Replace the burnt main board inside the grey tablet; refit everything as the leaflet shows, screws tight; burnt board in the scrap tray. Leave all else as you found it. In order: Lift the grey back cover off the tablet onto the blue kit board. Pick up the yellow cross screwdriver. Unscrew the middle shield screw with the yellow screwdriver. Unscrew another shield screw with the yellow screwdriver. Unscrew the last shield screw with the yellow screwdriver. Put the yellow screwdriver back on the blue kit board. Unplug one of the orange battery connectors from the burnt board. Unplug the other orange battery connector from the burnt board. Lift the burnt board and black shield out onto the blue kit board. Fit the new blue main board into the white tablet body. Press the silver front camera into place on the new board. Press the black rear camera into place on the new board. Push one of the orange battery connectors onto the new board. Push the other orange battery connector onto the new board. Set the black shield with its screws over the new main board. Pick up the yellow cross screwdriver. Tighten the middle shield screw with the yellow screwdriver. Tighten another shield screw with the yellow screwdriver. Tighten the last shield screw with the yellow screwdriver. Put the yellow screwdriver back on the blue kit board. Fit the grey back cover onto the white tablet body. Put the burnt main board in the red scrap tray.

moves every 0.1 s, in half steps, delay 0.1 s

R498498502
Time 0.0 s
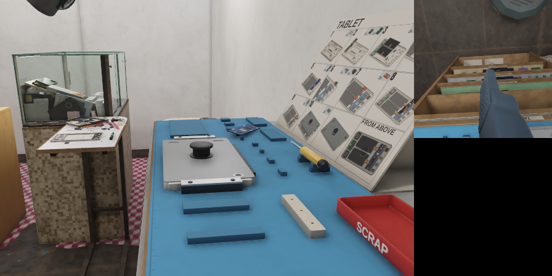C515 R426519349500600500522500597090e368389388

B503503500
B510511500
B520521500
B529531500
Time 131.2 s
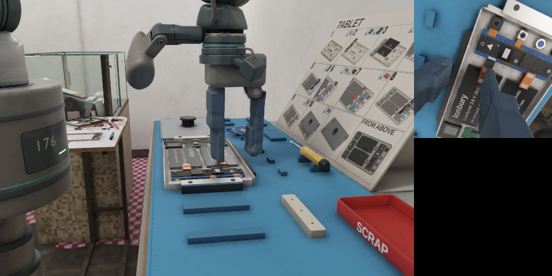C515 R501544377500600500402500478040e441412408

R443488484500516496500
R438494483500518498500
R443498484500516498500
R453498486500514498500
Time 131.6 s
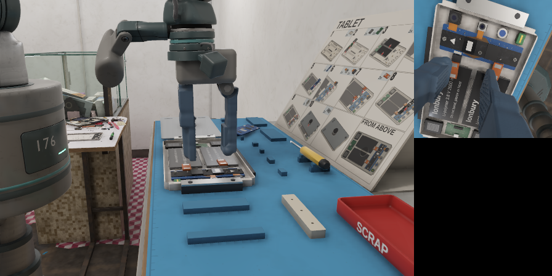C515 R489543374502600500401502489040e435407406

R471498494
hold
R498498502
hold
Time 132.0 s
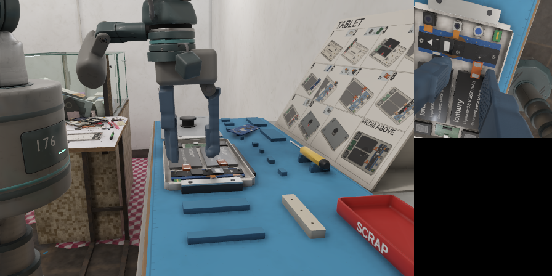C515 R485543372503600500400503494040e431405405

R498500502500502500500
R500508504500506500500
R503516508500510500500
R505512508500508500500
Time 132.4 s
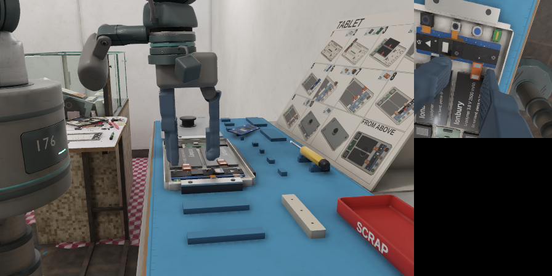C515 R485545372503600500400503497040e432405405

R506502506
R508498503
R512498503
R512496503
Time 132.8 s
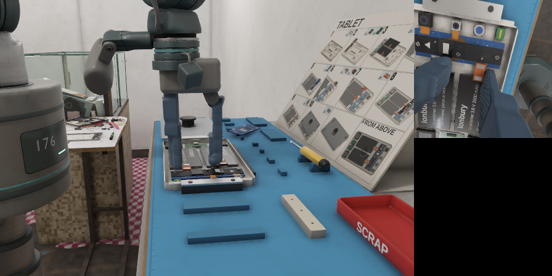C515 R486546373502600500400502499040e434407405

R512494503
R508492503
R498492502
R496492500
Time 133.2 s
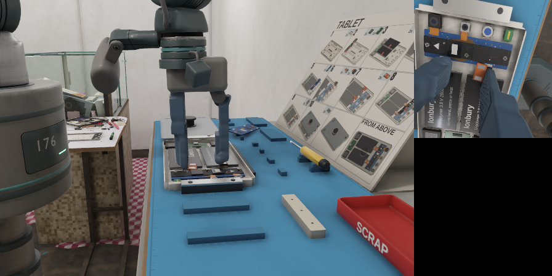C515 R488545373502600500400502499040e434407405

R498494502
R500494502
R498492502
R490490499500494500500
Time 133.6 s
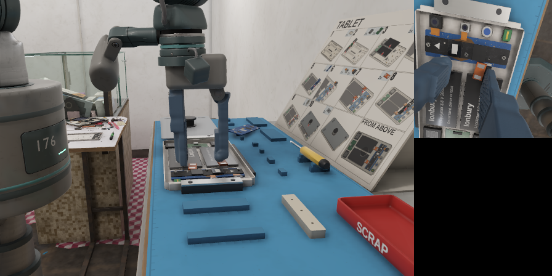C515 R488545373503600500400503499040e434407405

R486490495500490500500
R488492497500492500500
hold
hold
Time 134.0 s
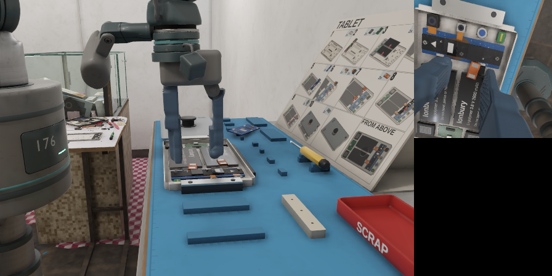C515 R486543372503600500400503494040e432406405

hold
R516504499500506502500
R530510498500510506500
R526512498
R508506499
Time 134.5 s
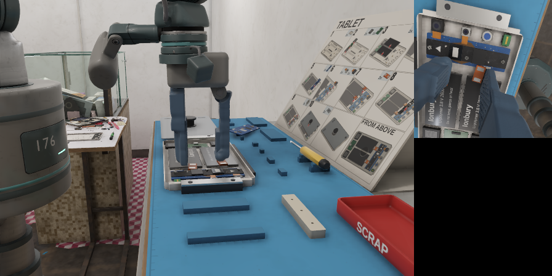C515 R488544372502600500400502497040e435408405

R498502502
R496502502
R492502507500494500500
R491502511500488500500
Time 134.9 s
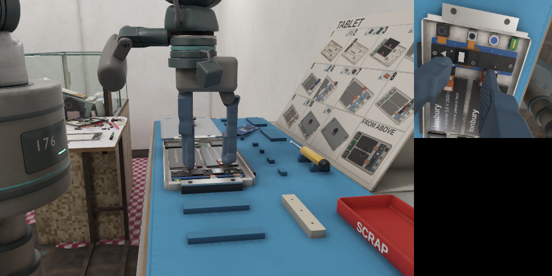C515 R491545372500600500400500498040e436409404

R487502513500484500500
R487502513500482500500
R487502513500482500500
R489502513500484500500
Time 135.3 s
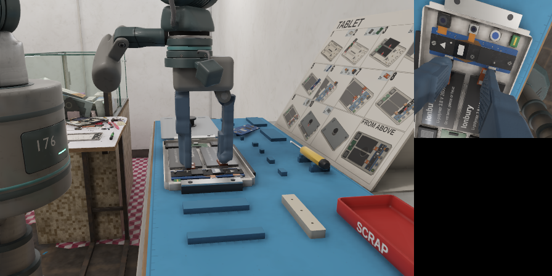C515 R489545373500600500401500488040e435408405

R489502513500488500500
R489502511500490502500
R493502509
R496500504502498500500
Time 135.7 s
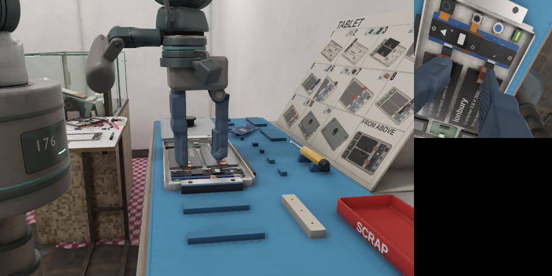C515 R487545375500600499402500478040e435407406

R496496504
R498492502
R498490502
hold
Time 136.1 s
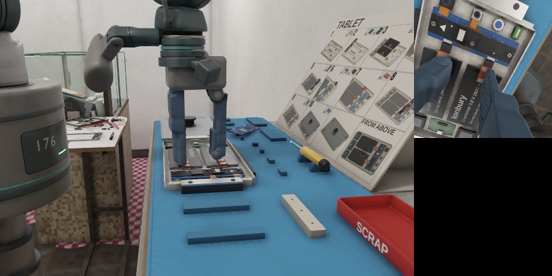C515 R487545375500600500403500477040e434407406

R498496502
hold
R500496502500502500496
R502492500500516500500
R504488500500532498486
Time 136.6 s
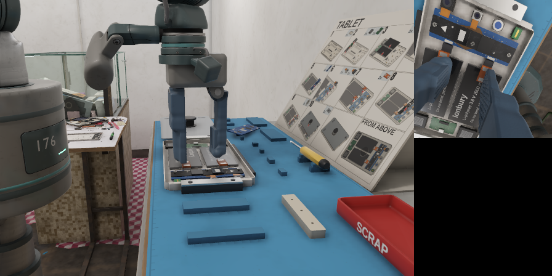C515 R487544375500600500402500478040e434406406

R508490497500554498500
R512494497500572498490
R514496495500582496500
R514496497498584496492
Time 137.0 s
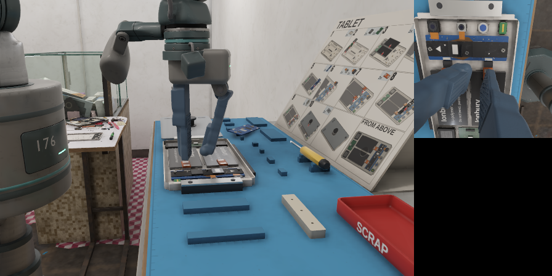C515 R489543374501600500402501522016e434406407

R512496495498584496500
R514496497498584496500
R514496495498584498500
R514496495498584498500
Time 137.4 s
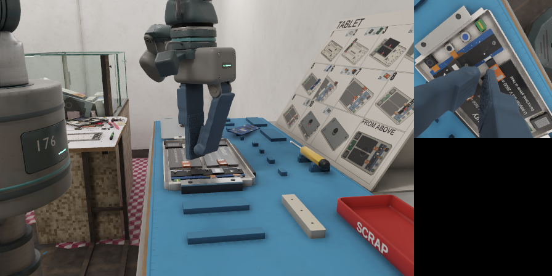C515 R492543373503600497433504574006e435407407

R512496495498582498500
R508498495496574498504
R506504496496552498504
R506512496498528498504
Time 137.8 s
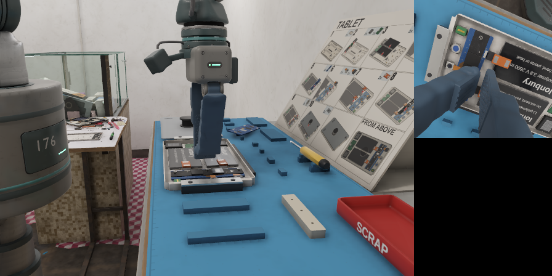C515 R495543371501600494483506598008e437408407

R504508498500512498497
hold
R498496502
hold
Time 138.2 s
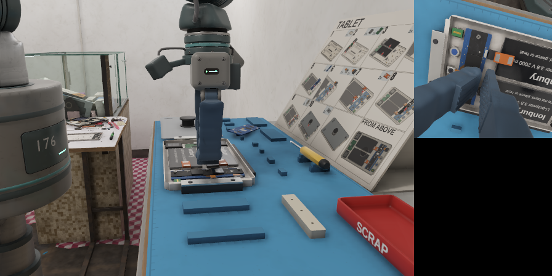C515 R496545371501600493492507599005e438410407

hold
hold
R498502500
R498506500
R500508500
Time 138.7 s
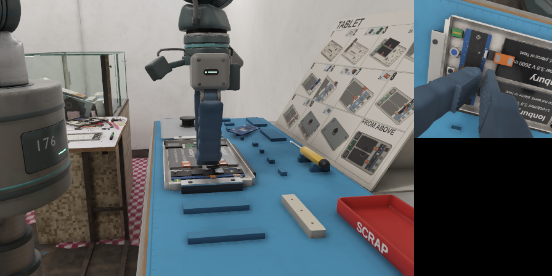C515 R495545371501600493491507599005e438410407

R500506502
R498504500
R498502498
hold
